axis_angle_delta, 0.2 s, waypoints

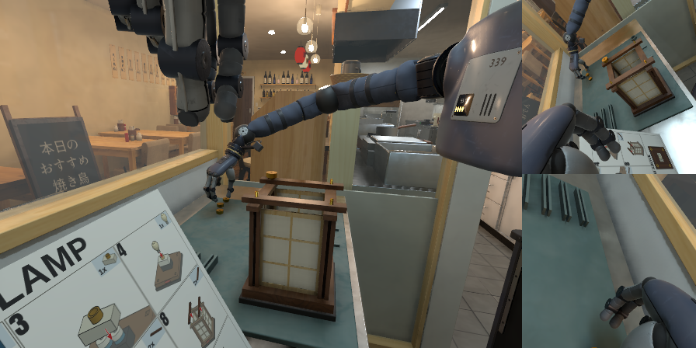R 651 -336 84, -1 1 -100, 74 67 0, 38, tips 14 20 124, 24 73 125, 7 73 126, -10 40 66, -21 39 59. L 521 369 384, 0 0 -100, 0 100 0, 20, tips 15 -29 124, 24 -65 125, 6 -64 125, -10 -40 66, -21 -39 60. Base. Camera 482 520 380, 4 -97 -24, -100 -5 2

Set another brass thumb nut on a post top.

right position: 1.2 -1.8 -1.2; rotation: -0.32 -0.20 -0.93 2.0; gripper: 3.8; thumb: 0.0 0.0 0.0; index: 0.0 0.0 0.0; middle: 0.0 0.0 0.0; little: 0.0 0.0 0.0
left position: 0.0 0.0 0.0; gripper: 2.0; thumb: 0.0 0.0 0.0; index: 0.0 0.0 0.0; middle: 0.0 0.0 0.0; ring: 0.0 0.0 -0.1; little: 0.1 0.0 -0.1
base: 0.0 0.0 0.0
